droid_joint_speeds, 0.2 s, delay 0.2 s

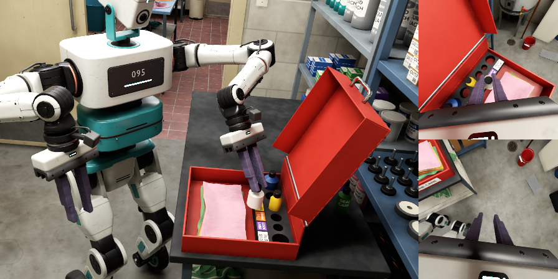R joints 107 73 -90 112 -84 94 27, 434 -351 177, 17 3 -98, 21 -98 1, 32. L joints 105 29 -104 100 -112 70 77, 595 97 143, 57 -2 -82, -2 -100 0, 21. Torso joints 324. Base. Camera 1078 -620 780, -60 62 -51, 68 73 9

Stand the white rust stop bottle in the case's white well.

[0.00, 0.00, 0.00, 0.00, 0.00, 0.00, 0.00, 0.75, -0.09, -0.54, 0.02, -0.73, 0.05, 0.21, 0.27, 0.88, 0.000, 0.000, 0.000, 0.00]
